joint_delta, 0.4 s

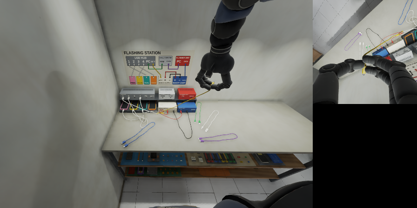R joints 158 45 -128 139 -84 25 128, 529 -339 500, 22 -27 -94, 77 63 0, 0, tips 0 -12 159, 15 3 159, -15 11 161. Torso joints 755. Base. Camera 139 -20 761, 76 -11 -65, -15 -99 0

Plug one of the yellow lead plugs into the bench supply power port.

R505496502494499503485500t500509495i500495497m500491495 B500500500
